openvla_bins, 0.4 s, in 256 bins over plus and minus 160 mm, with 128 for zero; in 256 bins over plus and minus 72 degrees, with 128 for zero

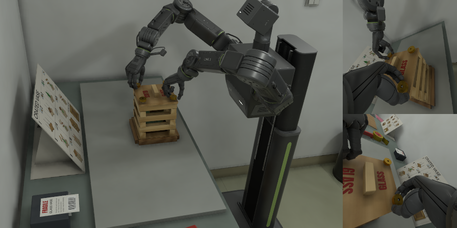R -140 -121 1568, -4 84 55, -55 44 -71, 21, tips 12 22 104, 20 55 105, 5 56 105, -8 33 51, -17 33 46. L 10 -73 1495, -3 85 53, 87 28 -41, 31, tips 12 -17 104, 20 -61 105, 6 -61 105, -8 -34 54, -18 -33 48. Base. Camera 1788, 5 -85 -53

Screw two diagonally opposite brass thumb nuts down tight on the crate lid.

128 128 128 125 177 159 19 128 129 127 128 128 128 128 127 127 128 129 125 128 129 126 127 129 128 131 82 99 100 128 128 128 128 128 128 128 128 128 128 128 129 128 128 129 128 128 128
